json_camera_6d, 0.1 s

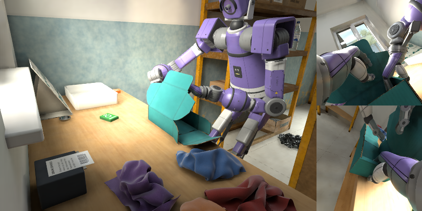R 20 47 1087, -2 96 28, 26 28 -92, 3, tips 7 42 123, 21 57 123, 4 62 123, -13 67 121. L 71 -55 1006, -87 49 -3, 44 81 39, 27, tips 15 -26 125, 21 -67 125, 4 -67 125, -13 -68 122. Base. Camera 1155, 2 -94 -33
{"right": {"position": [0.020, 0.047, 1.087], "rotation": [0.965, -0.050, 0.256, 0.259, 0.278, -0.925], "gripper": 0.003, "thumb": [0.007, 0.042, 0.123], "index": [0.021, 0.057, 0.123], "middle": [0.004, 0.062, 0.123], "ring": [-0.013, 0.067, 0.121]}, "left": {"position": [0.071, -0.055, 1.006], "rotation": [-0.217, -0.328, 0.919, 0.442, 0.807, 0.392], "gripper": 0.027, "thumb": [0.015, -0.026, 0.125], "index": [0.021, -0.067, 0.125], "middle": [0.004, -0.067, 0.125], "ring": [-0.013, -0.068, 0.122]}, "base": [0.000, 0.000, 0.000]}

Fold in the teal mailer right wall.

{"right": {"position": [0.020, 0.051, 1.090], "rotation": [0.965, -0.049, 0.256, 0.259, 0.285, -0.923], "gripper": 0.000, "thumb": [0.015, 0.068, 0.112], "index": [0.021, 0.048, 0.120], "middle": [0.004, 0.055, 0.120], "ring": [-0.013, 0.063, 0.120]}, "left": {"position": [0.049, -0.066, 0.988], "rotation": [-0.228, -0.326, 0.918, 0.475, 0.786, 0.396], "gripper": 0.027, "thumb": [0.015, -0.026, 0.125], "index": [0.021, -0.068, 0.125], "middle": [0.004, -0.068, 0.125], "ring": [-0.013, -0.068, 0.122]}, "base": [0.000, 0.000, 0.000]}
